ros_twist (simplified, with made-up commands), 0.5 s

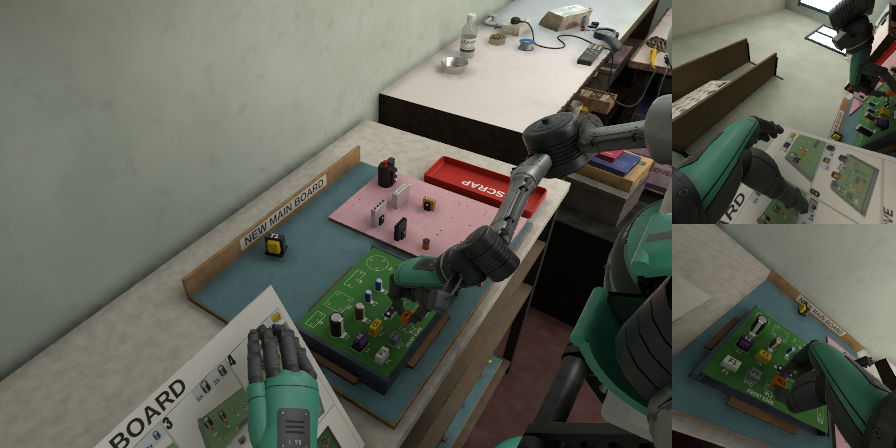R 380 64 78, 4 1 -100, 100 -5 4, 2, tips 15 36 124, 16 60 125, 7 45 63, -10 43 56, -22 42 51. L 396 363 220, 74 -33 -59, -27 65 -71, 96, tips 15 12 123, 21 -106 124, 4 -106 125, -13 -107 122, -28 -104 102. Base. Camera 106 604 765, 48 -61 -63, -80 -60 -3

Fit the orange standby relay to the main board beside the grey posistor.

right_twist: {linear: {x: -0.001, y: 0.001, z: -0.010}, angular: {x: 0.01, y: -0.02, z: 0.04}}
right_gripper: {position: 0.000}
right_thumb: {thumb_x: 0.000, thumb_y: 0.000, thumb_z: 0.000}
right_index: {index_x: 0.000, index_y: 0.000, index_z: 0.000}
right_middle: {middle_x: 0.000, middle_y: 0.000, middle_z: 0.000}
right_ring: {ring_x: 0.000, ring_y: 0.000, ring_z: 0.000}
right_little: {little_x: 0.000, little_y: 0.000, little_z: 0.000}
left_twist: {linear: {x: 0.000, y: 0.000, z: 0.000}, angular: {x: 0.00, y: 0.00, z: 0.00}}
left_gripper: {position: 0.096}
left_thumb: {thumb_x: 0.000, thumb_y: 0.000, thumb_z: 0.000}
left_index: {index_x: 0.000, index_y: 0.000, index_z: 0.000}
left_middle: {middle_x: 0.000, middle_y: 0.000, middle_z: 0.000}
left_ring: {ring_x: 0.000, ring_y: 0.000, ring_z: 0.000}
left_little: {little_x: 0.000, little_y: 0.000, little_z: 0.000}
cmd_vel: {linear: {x: 0.000, y: 0.000}, angular: {z: 0.000}}
